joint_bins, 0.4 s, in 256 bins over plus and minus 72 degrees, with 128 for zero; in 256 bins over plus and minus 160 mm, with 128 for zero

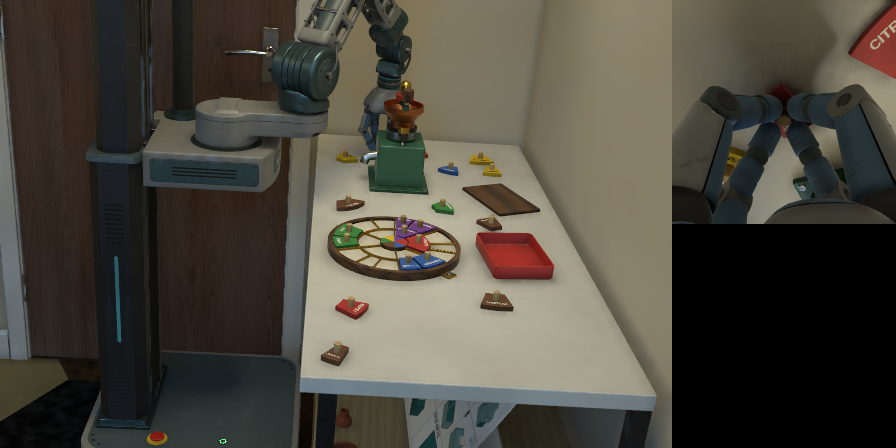R joints -2 -54 35 107 -5 38 127, 423 339 32, -6 4 -100, 36 -93 -6, 13, tips 0 -16 158, 17 0 158, 0 17 158, -17 0 158. Torso joints 591. Base. Camera 249 -1911 783, 3 92 -40, 100 -1 6

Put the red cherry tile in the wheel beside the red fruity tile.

128 128 129 128 128 127 128 0 128 132 127 124 128 127 128 124 127 132 128 127 128 128 128 128
